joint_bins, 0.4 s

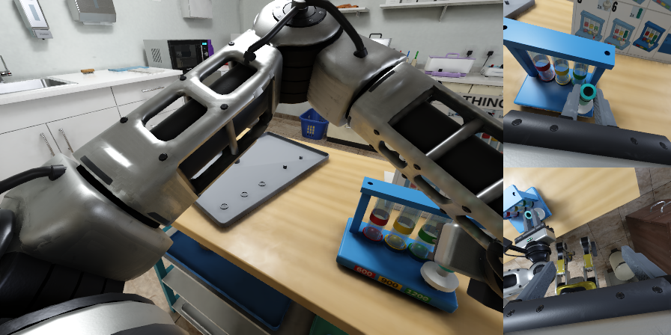R joints 155 35 -119 91 -40 104 -132, 360 -181 336, 0 0 -100, 1 -100 0, 110. L joints 116 3 -109 111 -114 91 123, 454 -4 115, 74 20 -65, 25 -97 -1, 22. Torso joints 283. Base. Head 46 32. Camera 103 64 378, 60 61 -53, 71 -70 0

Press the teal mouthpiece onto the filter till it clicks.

128 128 128 128 128 128 128 255 125 127 125 128 124 127 131 29 128 128 128 128 128 128
